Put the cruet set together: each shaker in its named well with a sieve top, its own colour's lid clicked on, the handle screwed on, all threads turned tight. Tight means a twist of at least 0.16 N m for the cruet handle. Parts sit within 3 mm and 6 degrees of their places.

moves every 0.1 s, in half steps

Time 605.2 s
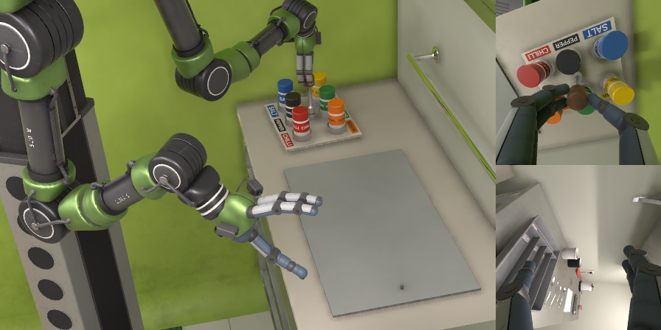C535 R502710500591520464519402492126t500425646i512574647m488574647e384726550 L514775748500600499512501599026t500522643i512479646m488478646e449723667

L497500500502358501500t500498499
L496498499502356501500
L496498499502356501500t500498499m500501499
L496498499502358501500t500498499
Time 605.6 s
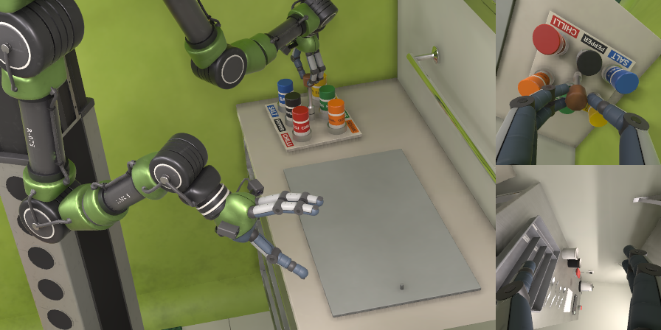C535 R502711500591520464519402492126t500425646i512574647m488574647e384726550 L514775748501600499435501576026t500521643i512478646m488477646e459719674

L494498498502382501500m500502499
L494498498502426501500t500498499
hold
L497498498
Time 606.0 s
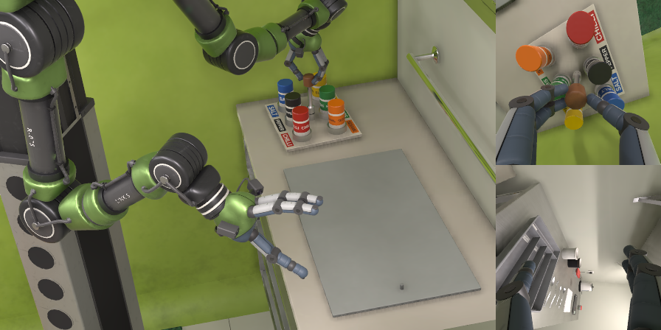C535 R502710500591520464519402492126t500425646i512574647m488574647e384726550 L514775748500600501406500533025t500520642i512477646m488478645e465715680

Lm500502500
L497498498498500499500t500499500i500502500
hold
hold
